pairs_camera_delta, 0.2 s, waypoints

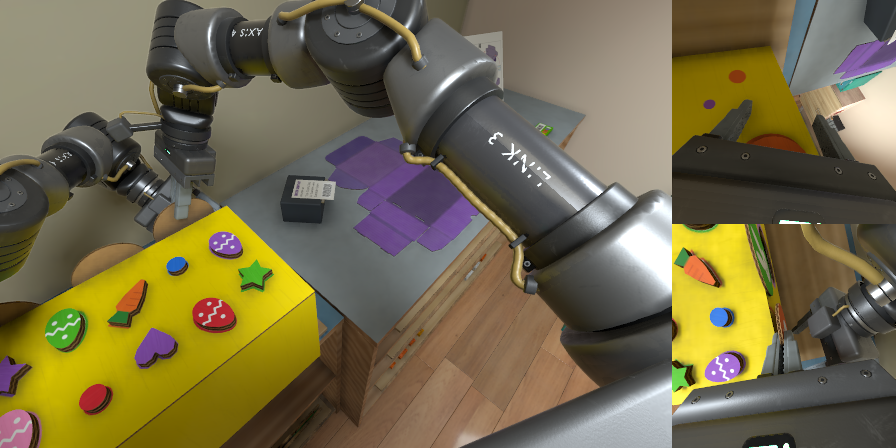R -267 -24 560, -30 83 47, -68 -53 50, 3. L -256 18 663, 72 60 35, 63 -77 4, 85. Base. Head -18 47. Camera 673, 0 -68 -73

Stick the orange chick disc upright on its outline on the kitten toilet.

R: position x=-1 y=+3 z=+3 rotation rx=+0.2 ry=+0.2 rz=+0.1 grip=-3 | L: position x=-1 y=+0 z=-1 | base forward=+0 left=+0 turn_left=+0.0
